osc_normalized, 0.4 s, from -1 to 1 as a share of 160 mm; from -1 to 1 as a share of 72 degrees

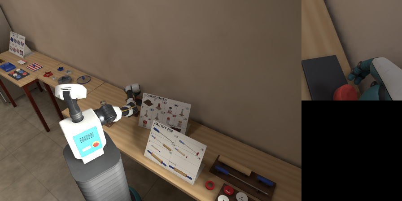R 503 -641 42, 0 0 -100, 88 -47 0, 57, tips 15 11 124, 24 83 125, 6 83 125, -10 41 66, -21 39 60. Base. Camera -1002 87 1380, 66 -39 -64, -55 -83 -6

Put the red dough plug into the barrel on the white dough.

[0.003, 0.000, -0.006, 0.000, 0.000, 0.000, -0.08, 0.000, 0.031, 0.000, 0.000, -0.030, 0.000, 0.000, -0.032, 0.000, 0.000, 0.000, 0.000, 0.000, 0.000, 0.000, 0.000, 0.000, 0.000]
